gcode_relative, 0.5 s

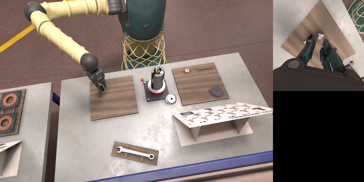R 669 -360 107, 1 -1 -100, -53 85 -1, 22. Base. Camera 1200 -154 993, -46 1 -89, 13 99 -6

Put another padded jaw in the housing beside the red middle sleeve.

G91 G1 X-0.3 Y0.0 Z-12.2
